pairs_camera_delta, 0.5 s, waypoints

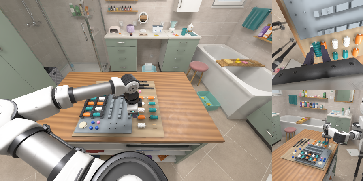R -7 131 562, 9 71 70, 0 -70 72, 24. Base. Camera 589, 0 -71 -70

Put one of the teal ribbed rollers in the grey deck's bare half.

position x=-117 y=-20 z=+23 rotation rx=+0.0 ry=+2.8 rz=-2.6 grip=-24
